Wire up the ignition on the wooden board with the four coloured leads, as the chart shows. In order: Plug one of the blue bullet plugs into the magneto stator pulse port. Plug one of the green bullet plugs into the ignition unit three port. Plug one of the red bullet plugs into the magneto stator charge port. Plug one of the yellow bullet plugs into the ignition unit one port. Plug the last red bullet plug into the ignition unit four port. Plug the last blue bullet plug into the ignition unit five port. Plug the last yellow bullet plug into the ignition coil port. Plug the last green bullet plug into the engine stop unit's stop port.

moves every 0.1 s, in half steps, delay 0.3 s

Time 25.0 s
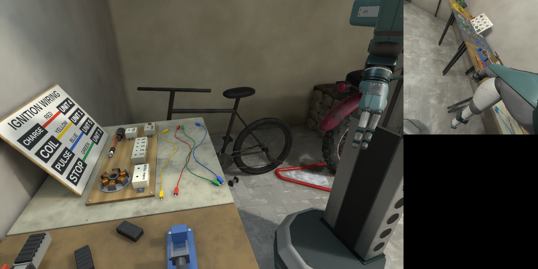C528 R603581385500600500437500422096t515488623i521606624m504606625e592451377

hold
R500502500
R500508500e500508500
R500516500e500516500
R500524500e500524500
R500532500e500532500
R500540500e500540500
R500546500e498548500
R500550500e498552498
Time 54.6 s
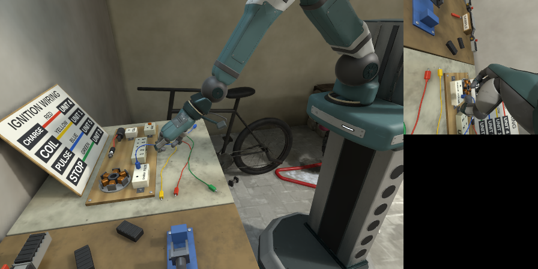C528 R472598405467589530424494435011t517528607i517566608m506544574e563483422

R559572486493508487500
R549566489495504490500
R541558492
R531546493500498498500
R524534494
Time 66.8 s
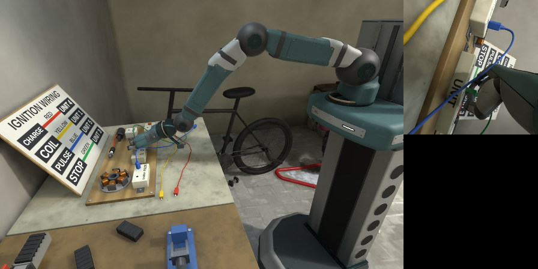C528 R426618452436547561430496429002t514535606i519558609m507545563e536524438

R506494495t500497501i500503500
R511484489500498500500t499495502i499506500m500500501
R518474482t501495501i499507499m500499505
R522470480498498500500t502498499i499504499m500498507
R515462487490502497500i500501499m500498508
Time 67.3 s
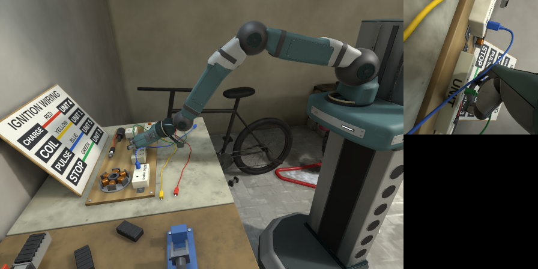C528 R427617451436548560430497429006t515532606i519561609m507545563e537521438

R507454493479508494500m500500506
R504448498471512491500t501500500i500499500m499501504
R502446500467516491500
R502448498467516491500
R507456493467516489500m500500501
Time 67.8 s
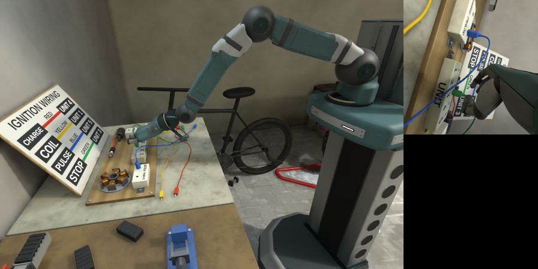C528 R431608447439556557428492431011t516529606i518566608m507543572e541510437

R518472480465516489500
R531486465465516489500
R538496456467514489500
R540500454467514489500
R542502452467516489500
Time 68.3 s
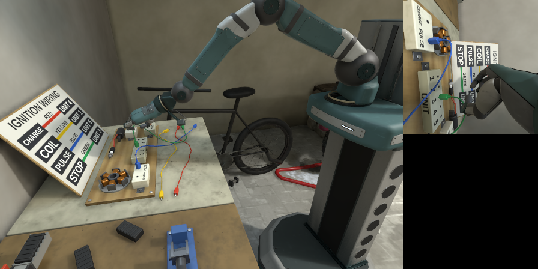C528 R434597444453577544417479448011t517529606i518565608m506544574e547500436

R542502452467516487500
R542500452469516487500
R542500452469516487500
R542500450469518487500
R542500450469518487500
